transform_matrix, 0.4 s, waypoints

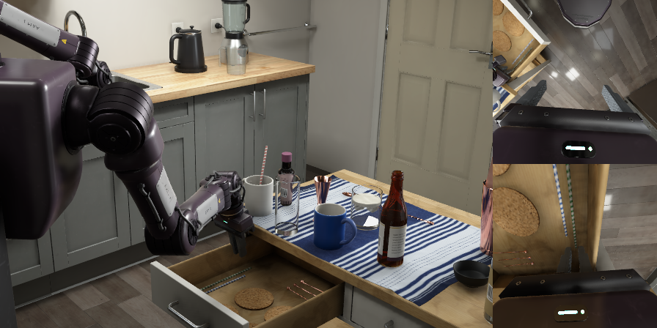R 581 -390 72, 16 -16 -97, 70 72 -1, 13. L 510 -48 349, 0 0 -100, 0 100 0, 110. Camera -965 -513 882, 94 6 -34, 7 -100 1
right matrix: -0.701 0.696 0.157 0.581 0.677 0.718 -0.162 -0.390 -0.226 -0.007 -0.974 0.072; gripper: 0.013
left matrix: -1.000 0.001 -0.001 0.510 0.001 1.000 0.002 -0.048 0.001 0.002 -1.000 0.349; gripper: 0.110

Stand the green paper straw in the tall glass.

right matrix: -0.696 0.700 0.160 0.581 0.682 0.714 -0.157 -0.390 -0.224 -0.001 -0.975 0.060
left matrix: -1.000 0.001 -0.001 0.510 0.001 1.000 0.001 -0.048 0.001 0.001 -1.000 0.349
